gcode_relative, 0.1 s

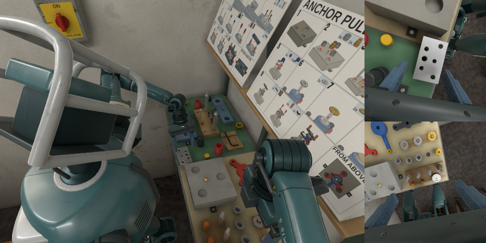R 383 -97 1122, 0 0 -100, 0 -100 0, 110. L 283 325 879, 4 -38 -93, -99 -14 1, 68. Base. Camera 202 -268 1605, 9 72 -69, 99 -16 -3

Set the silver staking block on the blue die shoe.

T2 G91 G1 X-1.8 Y-6.3 Z-0.9 A0.1 B0.0 C-0.3 S68.0
